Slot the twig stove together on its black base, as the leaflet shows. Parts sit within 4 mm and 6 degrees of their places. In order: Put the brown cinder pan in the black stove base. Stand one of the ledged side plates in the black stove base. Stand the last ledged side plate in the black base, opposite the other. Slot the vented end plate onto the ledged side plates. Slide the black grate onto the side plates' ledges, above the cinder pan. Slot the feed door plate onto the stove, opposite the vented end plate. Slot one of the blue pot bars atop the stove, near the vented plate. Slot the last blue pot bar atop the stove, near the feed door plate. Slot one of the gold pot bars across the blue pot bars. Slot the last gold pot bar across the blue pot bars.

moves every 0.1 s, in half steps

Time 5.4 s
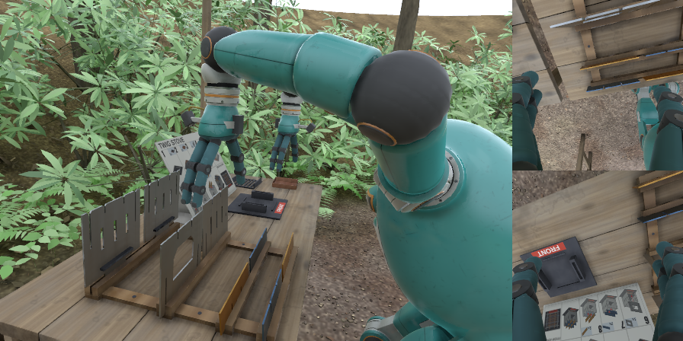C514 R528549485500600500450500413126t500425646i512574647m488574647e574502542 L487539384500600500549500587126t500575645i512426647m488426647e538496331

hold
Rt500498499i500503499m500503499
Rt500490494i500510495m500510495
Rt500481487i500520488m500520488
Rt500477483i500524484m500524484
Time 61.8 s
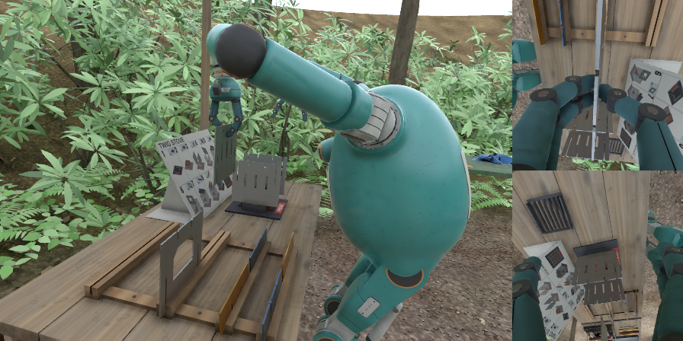C514 R539523602492598481591500459126t500425646i512574647m488574647e615489616 L482525472508600498403508525000t500507644i512493646m488493646e493480398

L514458597
L515464598
L513472600500498500500
L512480601
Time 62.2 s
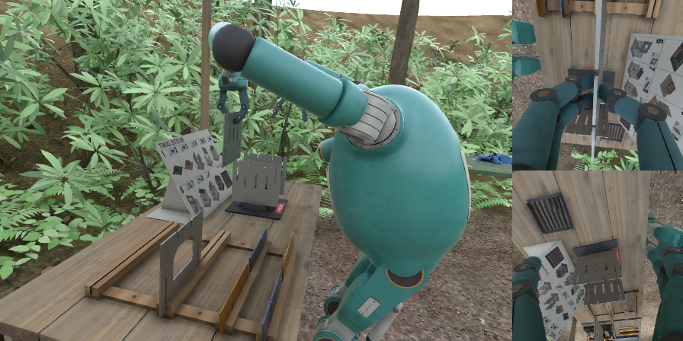C514 R539522602492598482591500459126t500425646i512574647m488574647e615490616 L485519491508600498403508524000t500507644i512493646m488493646e489476419

L513484602
L515488601
L515488601e515484598
L515488601
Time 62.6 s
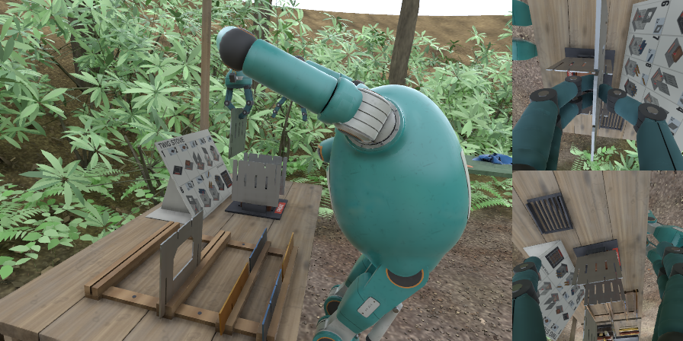C514 R539522602492598482591500459126t500425646i512574647m488574647e615489616 L488516516508600498403508524000t500507644i512493646m488493646e489474442

L515488598
L514496594501498502500
L511504584
L509514565
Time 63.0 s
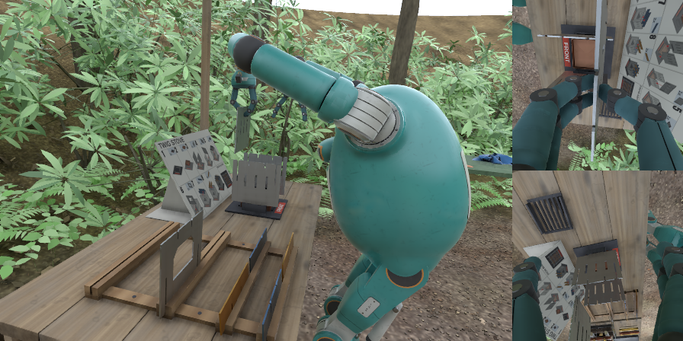C514 R539522602492598481591500459126t500425646i512574647m488574647e615489616 L491517536508600498403508523000t500507644i512493646m488493646e496474463

L506522546
L503522523
L502518509
L500508503
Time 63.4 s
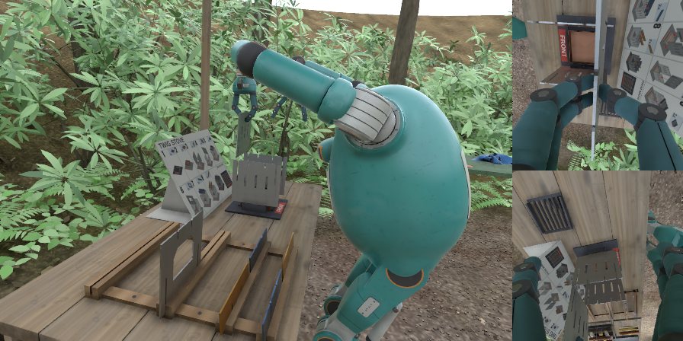C514 R539522602492598481591500459126t500425646i512574647m488574647e615489616 L492522541508600498403508523000t500507644i512493646m488493646e498477469

hold
hold
hold
L502498499
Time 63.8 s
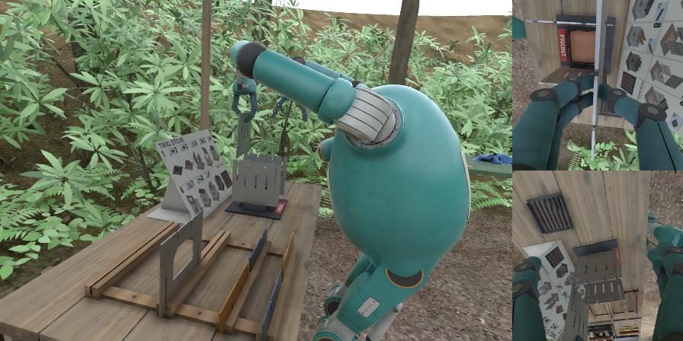C514 R539522602492598481591500459126t500425646i512574647m488574647e615489616 L492522541508600499403508523000t500507644i512493646m488493646e498477469

L503500497
L505502496t500479488m500519490
L505506496
L503514497
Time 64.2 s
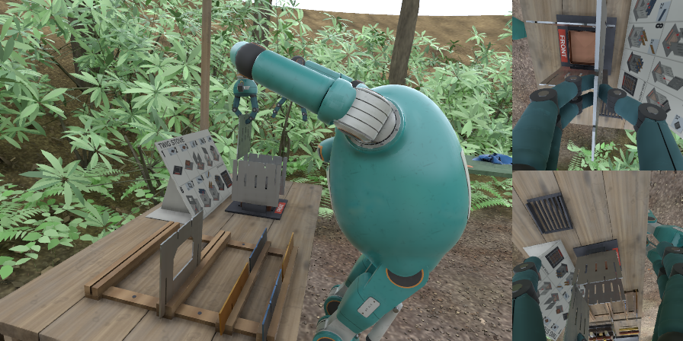C514 R539522602492598481591500459126t500425646i512574647m488574647e615489616 L493524540508600499403508523000t500507644i512493646m488493646e497478468

L502522499502502499500
L500532500
L499540498500500500500
L499548498
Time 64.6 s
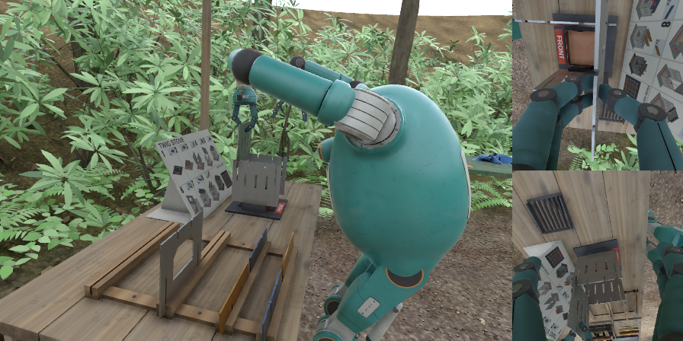C514 R539522602492598481591500459126t500425646i512574647m488574647e615489616 L493532540508600499403508524000t500507644i512493646m488493646e495482467

L500548500
L500546500
L500538500
L500534500
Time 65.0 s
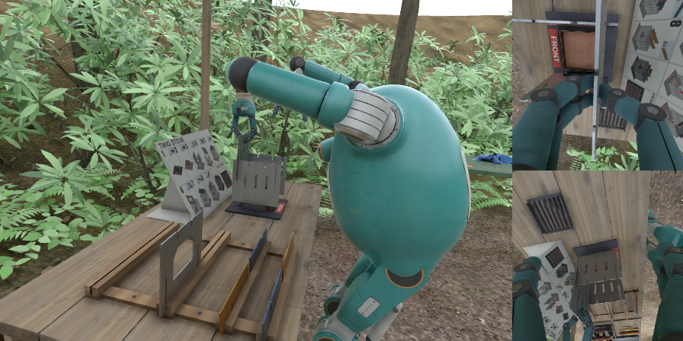C514 R539522602492598481591500459126t500425646i512574647m488574647e615489616 L492543540508600499403508524000t500507644i512493646m488493646e493487466

L500530500
L502534499
L502540499
L500546500
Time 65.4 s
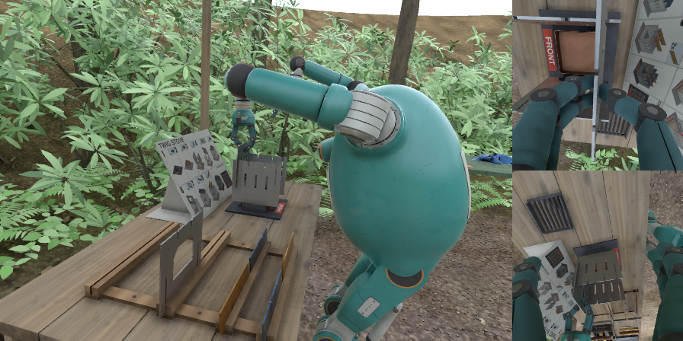C514 R539522602492598481591500459126t500425646i512574647m488574647e615489616 L492552540508600499403508524000t500507644i512493646m488493646e492491466

L500548500
L502546499
L502540499
L502528499
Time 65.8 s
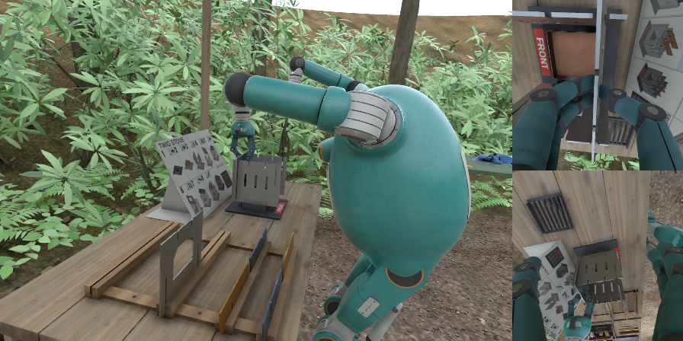C514 R539522602492598481591500459126t500425646i512574647m488574647e615489616 L492562540508600499403508524000t500507644i512493646m488493646e491497466

L502518499
hold
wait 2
L502502499t500489495i500509496m500510495
Lt500499500i500501500m500501500
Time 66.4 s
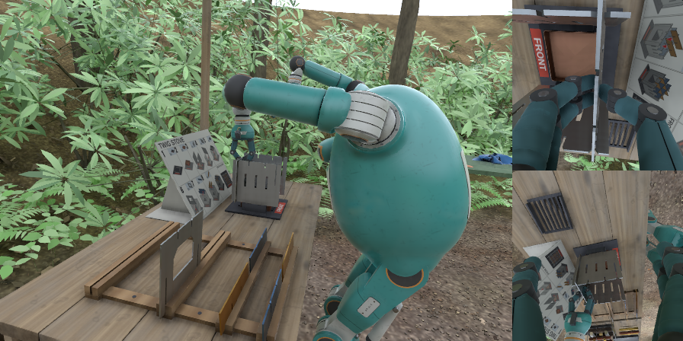C514 R539522602492598481591500459126t500425646i512574647m488574647e615489616 L492564540508600499403508524000t500508644i512493646m488493646e491498466

Lt500501500i500498500m500499500
L500496500t500502500i500497500m500497500
L500470500t500503500i500496500m500496500
L500440500t500508500i500492500m500491500
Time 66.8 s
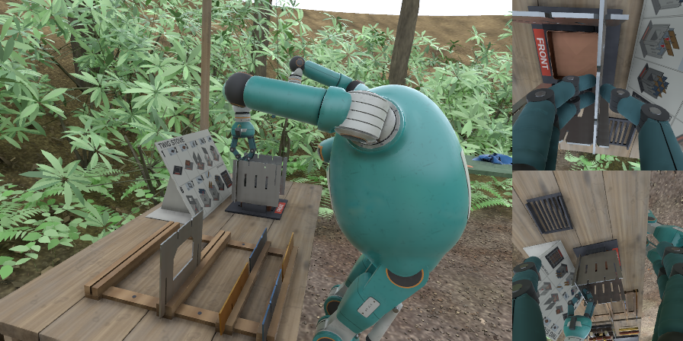C514 R539523602492598481591500459126t500425646i512574647m488574647e615490616 L492561540508600499403508524003t500511645i512490646m488491646e491497466

L500430500t500516499i500485500m500485500
L500438500t500513500
L498462501m500491500
Li500496501
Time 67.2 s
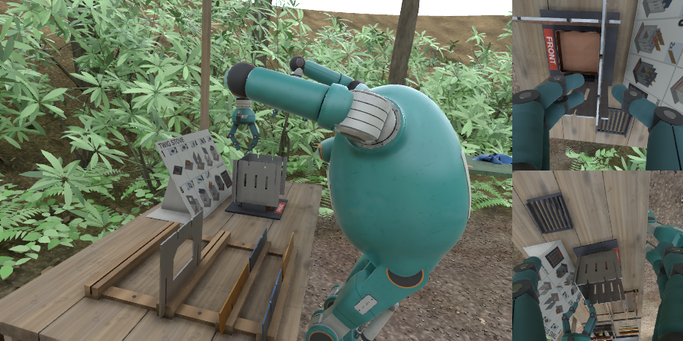C514 R539522602492598481591500459126t500425646i512574647m488574647e615489616 L492549540508600499403508524031t500525645i512477646m488477646e492490466

L500500500
hold
hold
B499496506
B497490517
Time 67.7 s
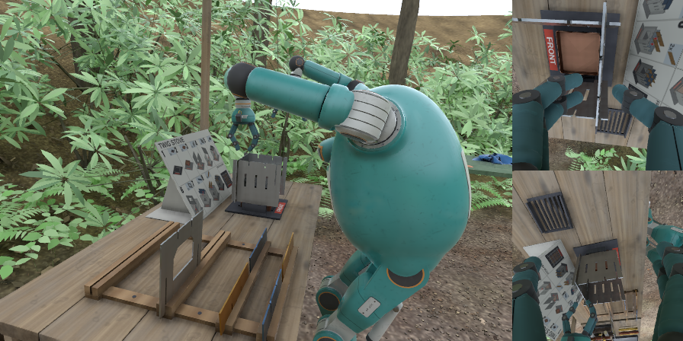C514 R539522602492598481591500459126t500425646i512574647m488574647e614489617 L492549540508600499403508523033t500526645i512475647m488475646e492490466

B495482529
B494476539
B493471547
B493468552
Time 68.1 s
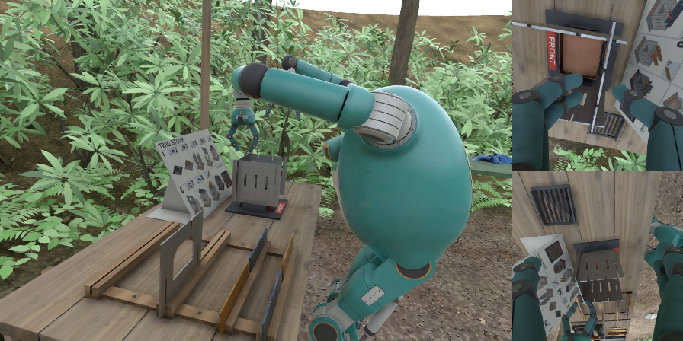C514 R530522602495598481596500472126t500425646i512574647m488574647e605489625 L492549535508600500401508510033t500526645i512475647m488475646e500491462

B493467554
B493468552
B493470548
B494475542
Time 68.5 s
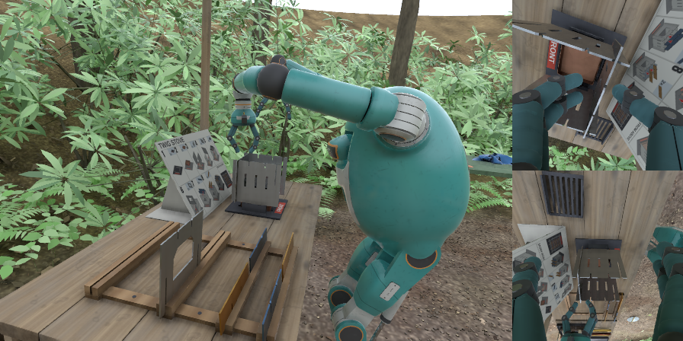C514 R520522602498598480599500487126t500425646i512574647m488574647e590489636 L493549529508600501400508495033t500526645i512475647m488475646e512491458

B495480533
B497487522
B498494510
hold
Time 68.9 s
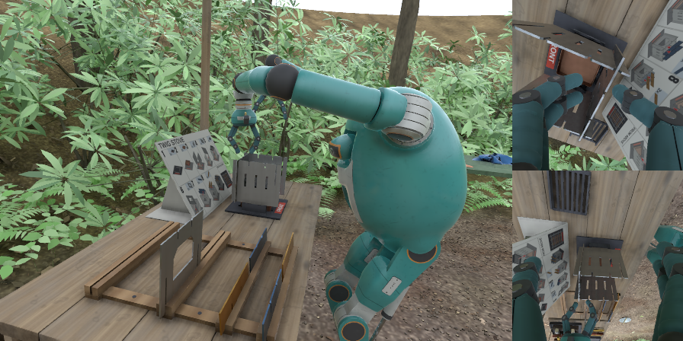C514 R516523601499598480600500492126t500425646i512574647m488574647e582489640 L493549527508600502401508489033t500526645i512475647m488475646e518490457

hold
hold
hold
hold
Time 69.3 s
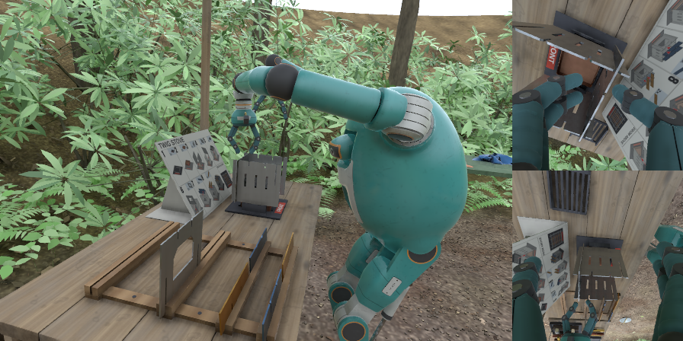C514 R516522601499598480600500492126t500425646i512574647m488574647e582489640 L493549527508600502401508489033t500526645i512475647m488475646e518490457

hold
hold
R487534503507504499500t500494496i500507496m500507496 L494492467500502500500i500501499
R475568507512508498500t500492495i500509495m500509495 L487488433500504500500t500494498i500506498m500505499
R468590508514510499500 L481494410500506500500t500497500i500504500m500503500
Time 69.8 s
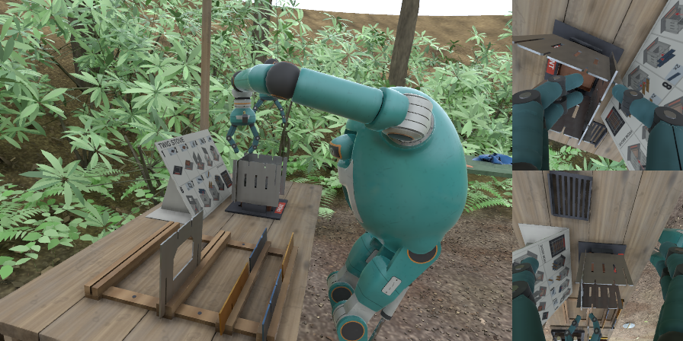C514 R514530602499599484599499489126t500420643i512579644m488579644e580492640 L492547520508600502401508491031t500525645i512477646m488476646e518490450

R466596509514510499500m500504497 L482502401500508500500t500494498i500505499m500505499
R468602511514508499500i500501499 L483506396500508500500t500486496i500511497m500511497
R468602511514508499500 L481508394499508498500t500498500i500502500m500502500
R466602509514510499500e467536491 L480510393499508498500t500494499i500505499m500505499
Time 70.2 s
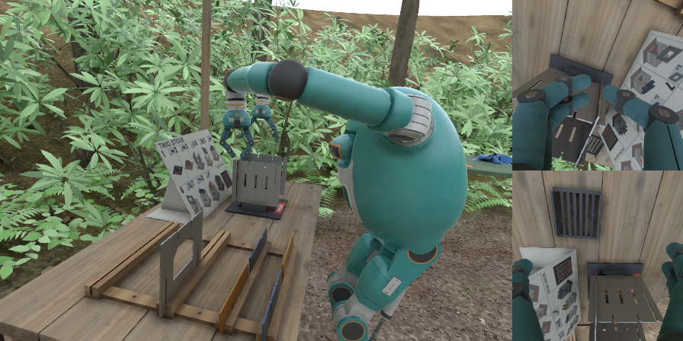C514 R507552605500600495598499483126t500416641i512582642m488582642e574499639 L488548498508600501400508497012t500514642i512485644m488484644e519490431

R466604509512510498500e464536488 L479510391500508500500t500508503i500494502m500495502
R466602509512508498500 L480510393500508500500
R468602511513508497500 L480508393499508498500
R468600511514508499500 L480510393497508500500
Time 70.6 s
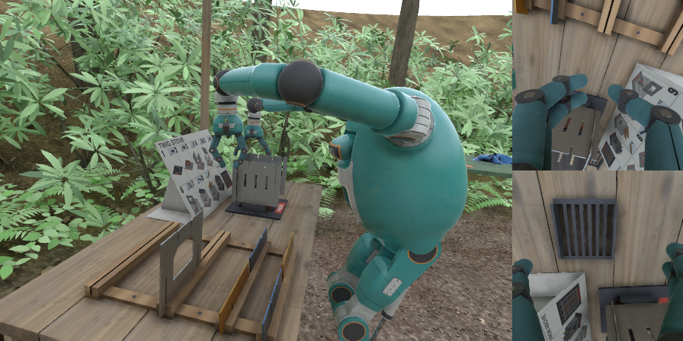C514 R499575607502600504597499476126t500416641i512582642m488582641e565509635 L483550474508600501400508503024t500521645i512480646m488480646e525492414

R469598509514508499500 L479508394498508501500
R477584506512508498500 L480508393500508500500
R487562503509506498500 L481508394500510500500e532500451
R494534502 L480508393500510500500e530498458
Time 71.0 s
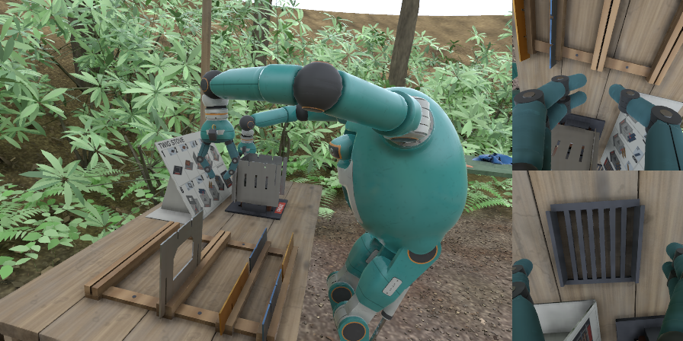C514 R494593609505599513596499470126t500416641i512582642m488582641e558519630 L479552450508600500401507509025t500522645i512480646m488480646e531493402

R498510501 L480508395500508500500
L480508393498508501500
L480506393498510501500
L480504393498510501500
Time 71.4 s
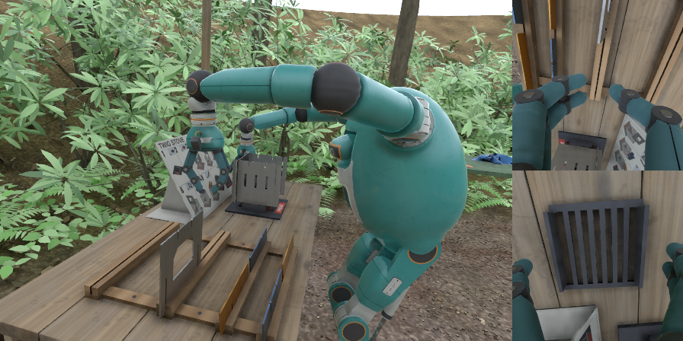C514 R494594609505599513595500470126t500416641i512582642m488582641e558520630 L474554427507600500402507516025t500522645i512480646m488480646e537494394

L480504393500510500500
L479502391500510500500
L481500397498508501500
L486510422498506501500
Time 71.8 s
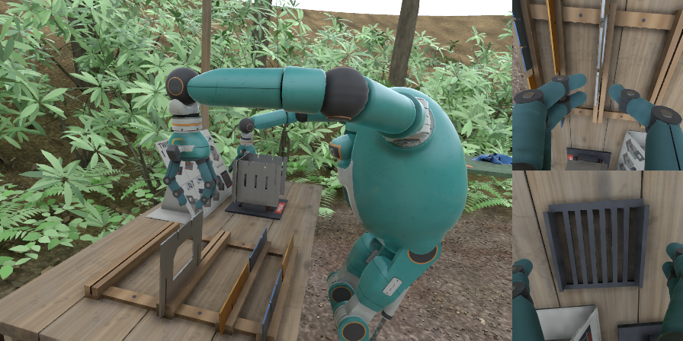C514 R494594609504599513595500470126t500416641i512582642m488582641e558520630 L470554403507600499403507523025t500522645i512480646m488480646e539496391

L491522448
L496516475
L498506494
L498500501
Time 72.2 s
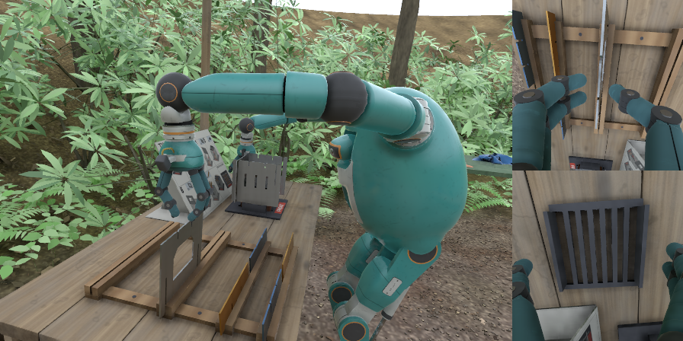C514 R494594609505599513595500470126t500416641i512582642m488582641e558519630 L468557396507600499403507524025t500522645i512480646m488480646e539498391

hold
R499502498t500505503i500496502m500497502
R500516497t500506504i500495503m500496503
R502530499502498499500m500496503
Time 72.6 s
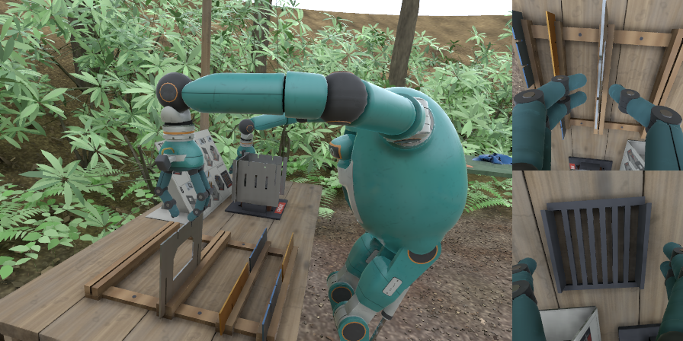C514 R494596609505599514596500471126t500421643i512579644m488580643e558520630 L468557396507600499403507524025t500522645i512480646m488480646e539498391

R501536502t500504502i500496502m500495503
R501532502t500504502i500496503m500494503
R502520499t500503501i500496502m500493502
Rt500503500i500496501m500494501
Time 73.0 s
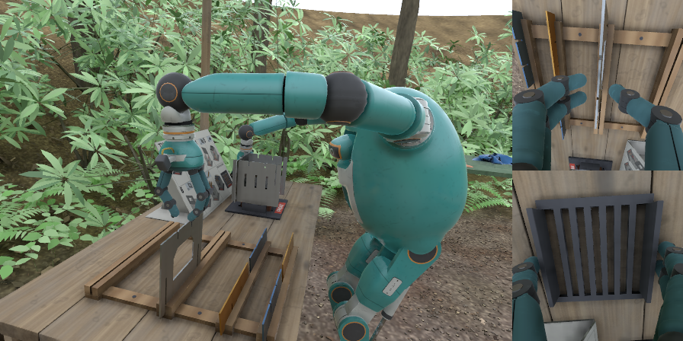C514 R494602609505599514596499471126t500425645i512575646m488573646e557523629 L468557396507600499403507524025t500522645i512480646m488480646e539498391

R500500500t500503500i500494500m500495500
Ri500495500m500495500
Rt500500501i500495500m500500501
Rt500506502i500496502m500495502
Rt500518505i500488504m500486504
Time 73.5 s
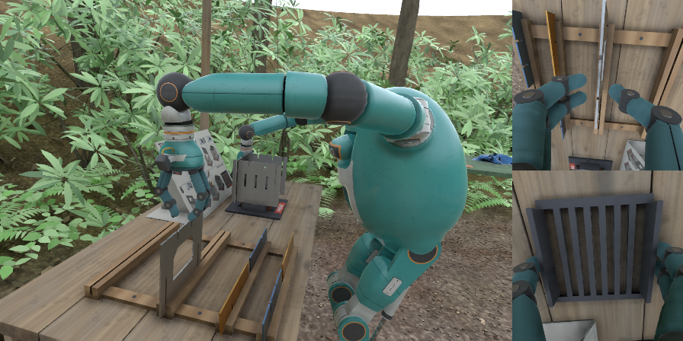C514 R494602609505599514596500471126t500427646i512570646m488571647e557523629 L468557396507600499403507524025t500522645i512480646m488480646e539498391

Rt500529505i500479505m500477504
Rt500530505i500476505m500475504
Rm500475504
Ri500476504
hold
R500498500
R500482500
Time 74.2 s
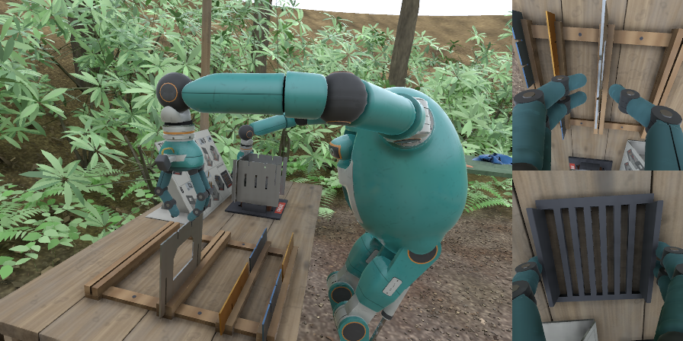C514 R494602609505599514596499471123t500429646i512569647m488569647e557523629 L468557396507600499403507524025t500522645i512480646m488480646e539498391

R500462500
R497434497
R501410494e505454509
R502400490e506450508
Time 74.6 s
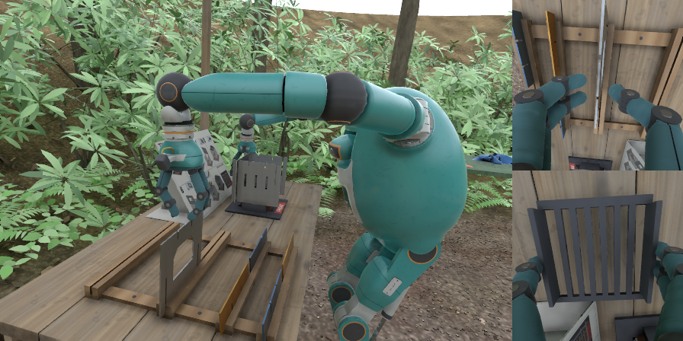C514 R494587608505599514596500471123t500429646i512569647m488569647e558517630 L468557396507600499403507524025t500522645i512480646m488480646e539498391

R503402485e504454505
R505404478e500460500
R509404472e496462498
R510404461499498498500e492462493
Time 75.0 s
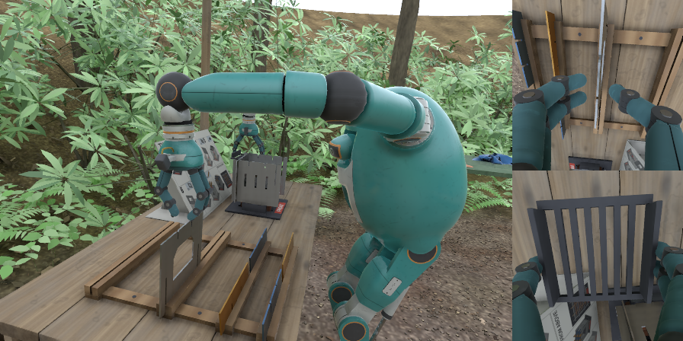C514 R496566603505599514596500471123t500429646i512569647m488569647e559508631 L468557396507600499403507524025t500522645i512480646m488480646e539497392

R514414450e486470488
R515418436500498497500e479472481
R520432422e471478474
R521444411499498496500e468470470
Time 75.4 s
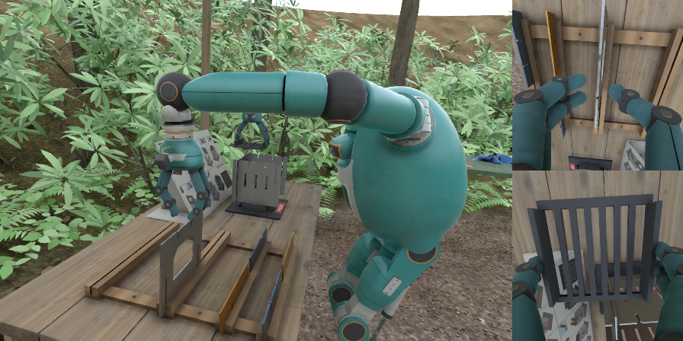C514 R499550588506599514596498473123t500429646i512569647m488569647e554502627 L468557396507600499403507524025t500522645i512480646m488480646e539497392

R525456403e467462465
R526462399499498496500e465458459
R527468396497498497500e461468452
R526482395498498494500e460474447
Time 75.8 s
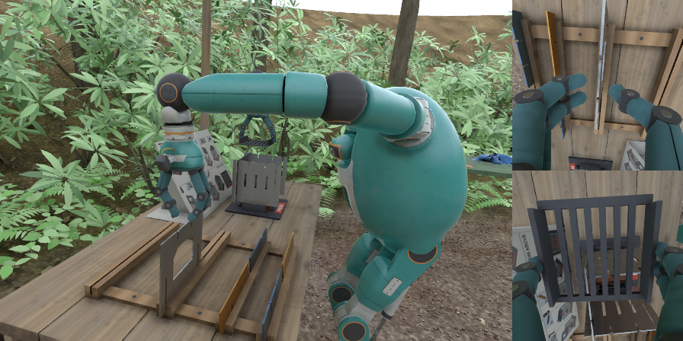C514 R505543566509599513596495474123t500429646i512569647m488569647e546495618 L468557396507600499403507524025t500522645i512480646m488480646e539498391

R526486395498496494500e461470442
R527498393498496494500e459486440
R527504396e459498436
R522510413497498497500e466504442
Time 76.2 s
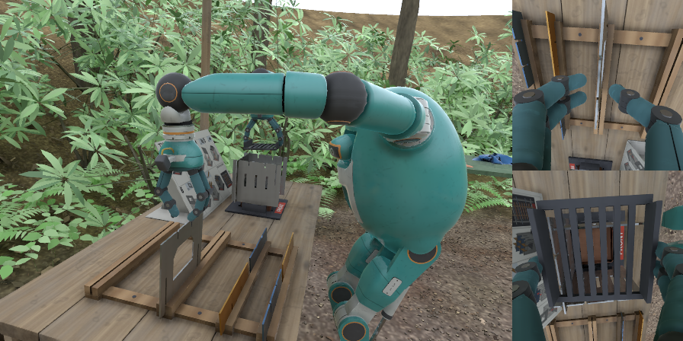C514 R511544543512599512597491476123t500429646i512569647m488569647e537491604 L468557396507600499403507524025t500522645i512480646m488480646e539498391

R518518434499498496500e474508454
R510520461e483508470
R503518482
R501504494
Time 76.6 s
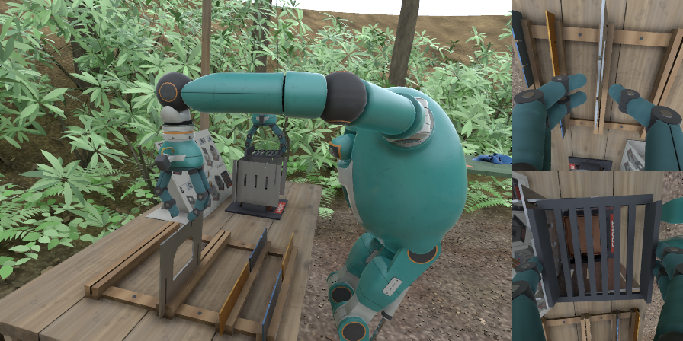C514 R512548535513598512597490477123t500429646i512569647m488569647e533493597 L468557396507600499403507524025t500522645i512480646m488480646e539498391

hold
hold
hold
R502500499
R502504499
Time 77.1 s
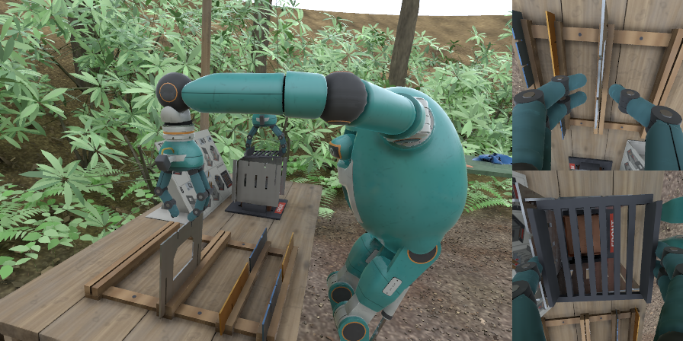C514 R513549535513598512597490477123t500429646i512569647m488569647e533493597 L468557396507600499403507524025t500522645i512480646m488480646e539498391

R502506499502498499500
R502506499
R502506499
R502506499
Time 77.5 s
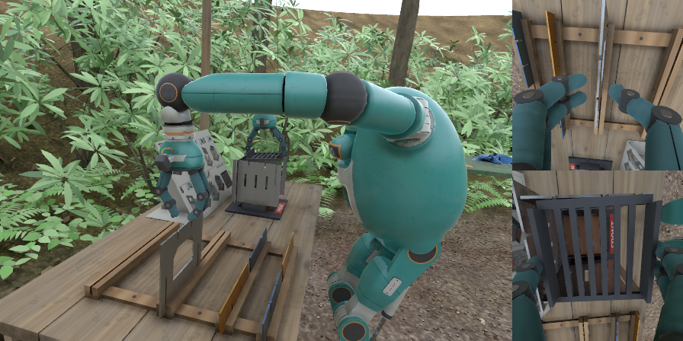C514 R513551535514598513597489478123t500429646i512569647m488569647e532495597 L468557396507600499403507524025t500522645i512480646m488480646e539498392

R500506500
R500506500
R500506500
R500506500
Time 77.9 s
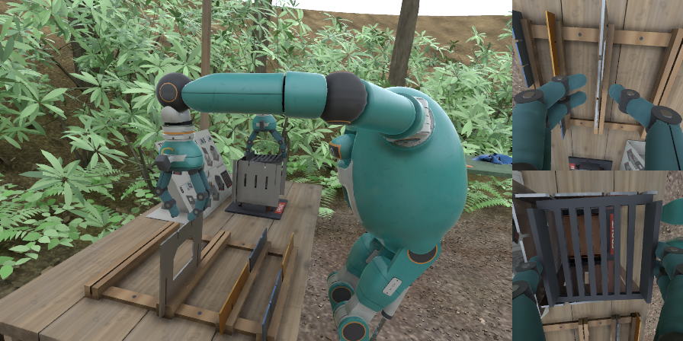C514 R513553535514598513597489478123t500429646i512569647m488569647e532496597 L468557396507600499403507524025t500522645i512480646m488480646e539498392

R500506500
R502506499
R502504499
R499500498
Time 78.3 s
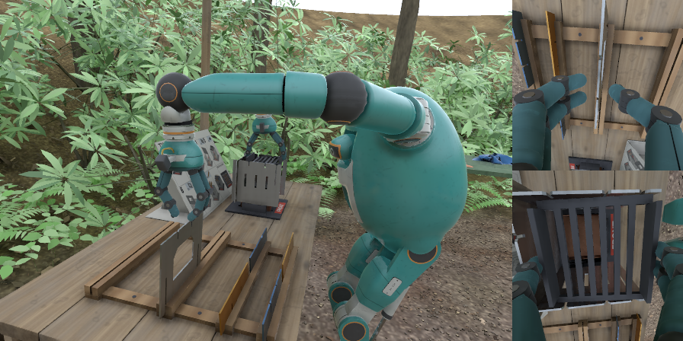C514 R513555535514598513597489478123t500429646i512569647m488569647e532497597 L468557396507600499403507524025t500522645i512480646m488480646e539498392

hold
R500496500
hold
R503508500501500502500
R503530500502502506500
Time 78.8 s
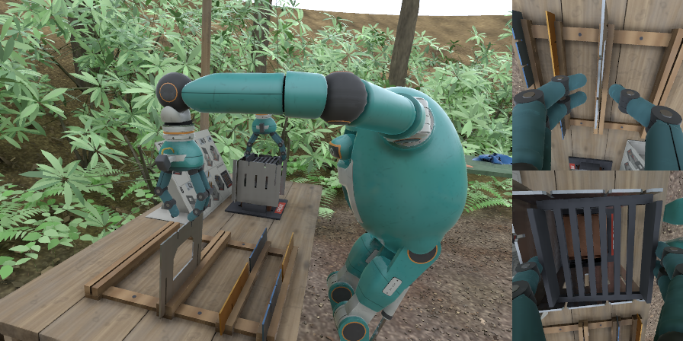C514 R513556535513598513597490478123t500429646i512569647m488569647e532497597 L468557396507600499403507524025t500522645i512480646m488480646e539498392

R504548499503502510500
R504552499503500513500t500528504i500476504m500475504
R504552499503500510500
R504552499502500506500e497520497
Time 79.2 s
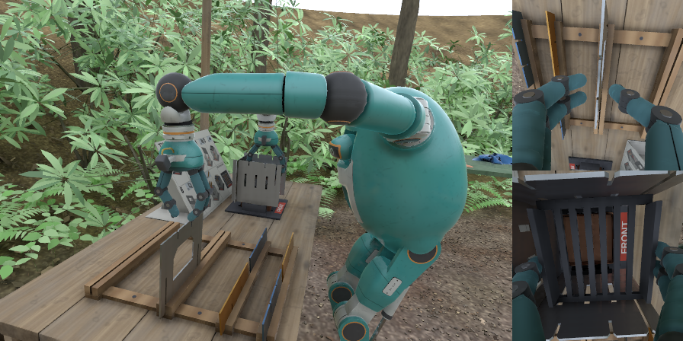C514 R514568535505599516597498477123t500429646i512569647m488569647e532503597 L468557396507600499403507524025t500522645i512480646m488480646e539498392

R502552499e497522497
R500550500e499526498
R500550500e499530498
R502548499e497528497
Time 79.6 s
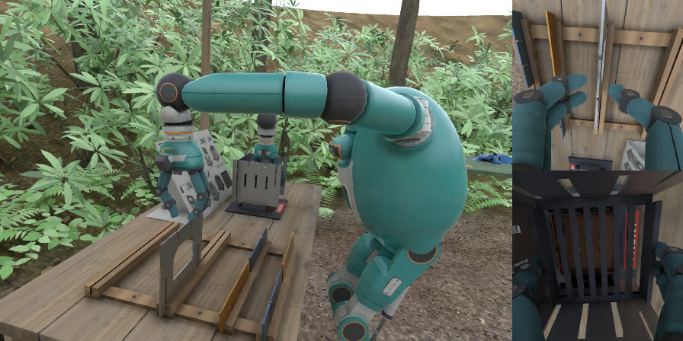C514 R514580535505599516597499477123t500429646i512569647m488569647e531509596 L468557396507600499403507524025t500522645i512480646m488480646e539498392

R502540499e499522498
R500524500e502514499
R500508500e502504499
hold
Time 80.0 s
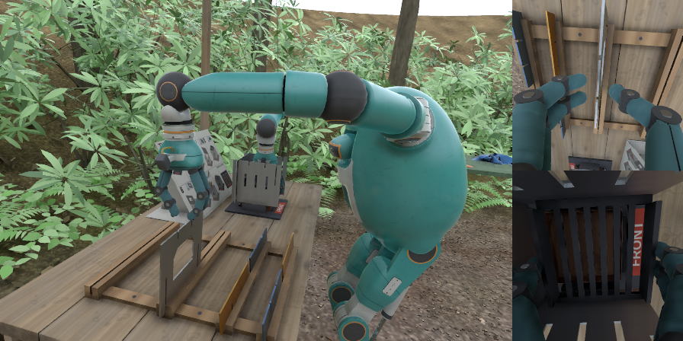C514 R514587535504599516597499477123t500429646i512569647m488569647e531513596 L468557396506600499403507524025t500522645i512480646m488480646e539497392

hold
hold
hold
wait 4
R500500500t500514504i500488503m500488503
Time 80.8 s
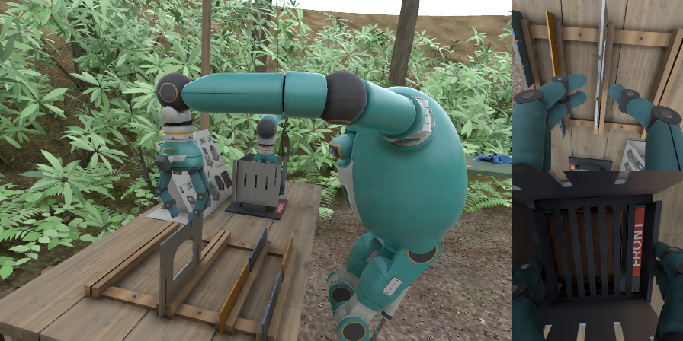C514 R514587535505599516597499477123t500429646i512569647m488569647e531513596 L468557396507600499403507524025t500522645i512480646m488480646e539498392

Rt500501500i500500501m500500501
Rt500499500i500502500m500502500
Rt500498500i500502500m500502500
Rt500497500i500503500m500503500
R500498500500500503500t500497500m500503500
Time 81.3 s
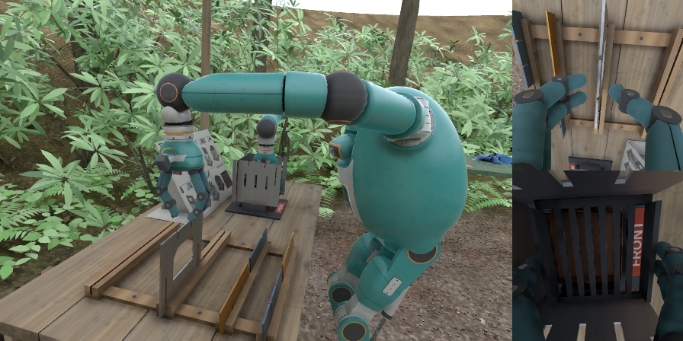C514 R514587535504599516597499477126t500426645i512572647m488572647e531513596 L468557396507600499403507524025t500522645i512480646m488480646e539498392

R503492500500500513500
R504484499503500523500i500501500
R507482499503500526500i500501499m500501499
R507484499502500524500i500501499
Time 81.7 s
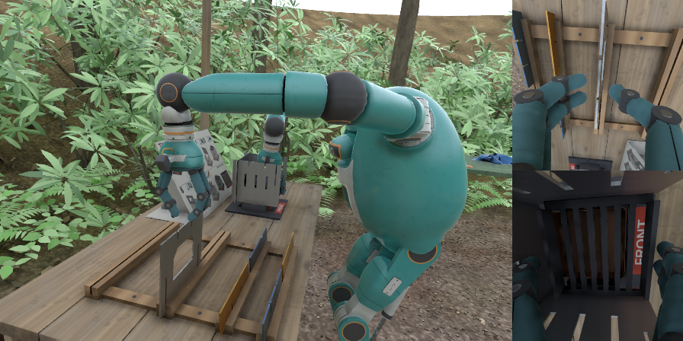C514 R514584535490598517596513477126t500423645i512574647m488575646e531510597 L468557396507600499403507524025t500522645i512480646m488480646e539498392

R503490500503500516500
hold
hold
hold
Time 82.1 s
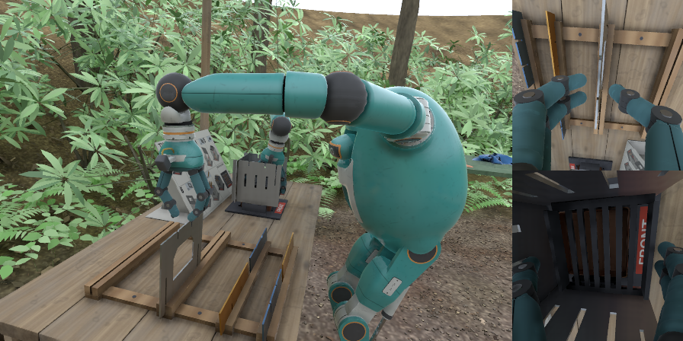C514 R515583535484597518595521477126t500423645i512575646m488575646e531509596 L468557396507600499403507524025t500522645i512480646m488480646e539498392

hold
R504502499t500510500i500493501m500493501
R507502499t500513500i500489501m500489501
R507502499i500494501m500493501
R506500498t500502500i500496500m500495500
